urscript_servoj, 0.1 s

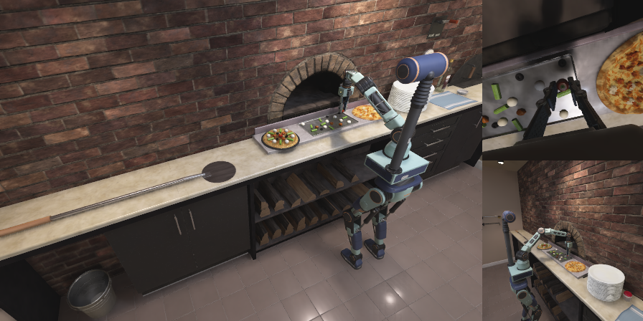R joints -23 50 -56 72 40 78 -31, 617 -71 65, 0 -1 -100, 1 -100 1, 28. Torso joints 408. Base. Camera -863 1353 1030, 75 -28 -60, -38 -92 -5
servoj([-0.4066, 0.8780, -0.9848, 1.2491, 0.7040, 1.3659, -0.5422])
rq_move(204)
set_torso([0.408])
set_base([0.000, 0.000, 0.0000])

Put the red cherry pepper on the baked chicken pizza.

servoj([-0.3408, 0.8493, -0.9920, 1.2302, 0.6817, 1.4034, -0.5965])
rq_move(208)
set_torso([0.407])
set_base([0.000, 0.000, 0.0001])
